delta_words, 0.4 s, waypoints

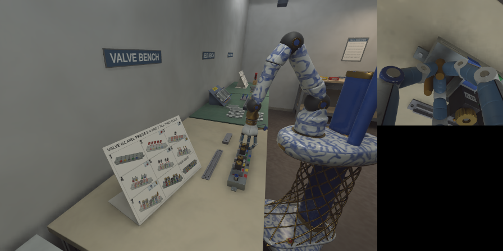R 348 505 901, 1 100 2, -39 2 -92, 8, tips 0 -12 144, 10 6 144, -10 5 144. Base. Camera 565, 0 38 92, 100 -1 0

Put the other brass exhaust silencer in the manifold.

R down 2 tipaway 0 open 1t500499500i501500500m499500500 B500500500
